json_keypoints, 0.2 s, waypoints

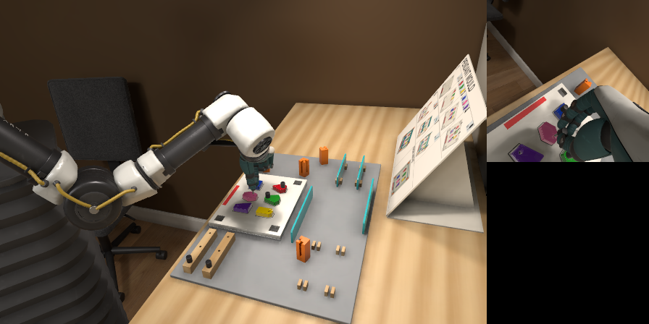R 537 -172 74, 1 6 -100, 50 86 6, 2, tips 15 38 124, 23 56 125, 6 54 125, -10 43 56, -22 41 51. Base. Camera 222 -856 559, 35 80 -49, 89 -45 -10
{"arm": {"points": [535.6, -179.4, 193.4, 531.2, -182.0, 73.0, 542.3, -162.8, 74.2], "thumb": [14.9, 38.1, 124.0], "index": [23.3, 56.5, 125.4], "middle": [6.3, 54.1, 124.9], "ring": [-9.9, 42.9, 55.6], "little": [-21.7, 41.3, 50.9]}, "base": [0.0, 0.0, 0.000]}

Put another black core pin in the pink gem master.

{"arm": {"points": [535.1, -178.8, 189.7, 531.3, -180.4, 69.4, 541.3, -163.1, 70.5], "thumb": [16.1, 49.7, 119.9], "index": [21.4, 47.2, 121.7], "middle": [5.9, 50.1, 122.9], "ring": [-10.1, 42.3, 55.9], "little": [-20.8, 40.0, 52.4]}, "base": [0.3, 0.3, 0.000]}
